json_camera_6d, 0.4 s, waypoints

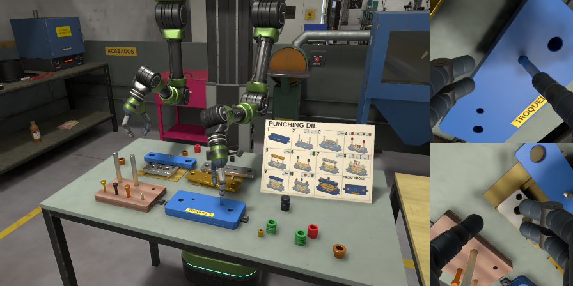R -320 -43 1332, 2 91 40, 85 -23 48, 33, tips 0 -26 146, 12 24 146, -12 24 146. L 17 146 1094, 3 93 37, 16 36 -92, 54, tips 0 38 146, 12 -32 147, -12 -32 146. Base. Camera 1540, -2 -92 -40
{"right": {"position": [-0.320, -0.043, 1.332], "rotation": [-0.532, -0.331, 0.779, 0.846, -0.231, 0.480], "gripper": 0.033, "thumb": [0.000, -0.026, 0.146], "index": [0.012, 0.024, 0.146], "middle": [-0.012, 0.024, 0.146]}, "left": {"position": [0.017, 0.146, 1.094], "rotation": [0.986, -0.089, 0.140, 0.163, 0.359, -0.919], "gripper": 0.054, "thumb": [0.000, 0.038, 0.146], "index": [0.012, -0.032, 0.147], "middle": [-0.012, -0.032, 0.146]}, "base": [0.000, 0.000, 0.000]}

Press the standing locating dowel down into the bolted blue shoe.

{"right": {"position": [-0.321, -0.042, 1.332], "rotation": [-0.532, -0.331, 0.779, 0.846, -0.230, 0.481], "gripper": 0.033, "thumb": [0.000, -0.026, 0.146], "index": [0.012, 0.025, 0.146], "middle": [-0.012, 0.025, 0.146]}, "left": {"position": [0.017, 0.158, 1.107], "rotation": [0.986, -0.093, 0.138, 0.164, 0.392, -0.905], "gripper": 0.038, "thumb": [0.000, 0.027, 0.146], "index": [0.012, -0.033, 0.147], "middle": [-0.012, -0.032, 0.147]}, "base": [0.000, 0.000, 0.000]}
